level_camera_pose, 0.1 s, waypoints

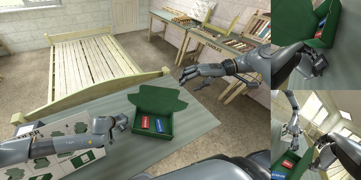R 240 356 347, -41 91 6, -90 -41 15, 60, tips 16 8 123, 27 85 125, 6 85 124, -16 85 121. L -91 682 308, -12 98 16, -78 1 -62, 41, tips 17 -16 124, 26 -74 125, 6 -74 124, -15 -68 121. Base. Head -15 48. Camera 1506, 0 74 67, 100 0 0
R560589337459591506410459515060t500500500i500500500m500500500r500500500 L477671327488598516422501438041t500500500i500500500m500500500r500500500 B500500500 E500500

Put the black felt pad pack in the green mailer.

L479655327488598516422500438027t500495499i500503500m500502500 E504501
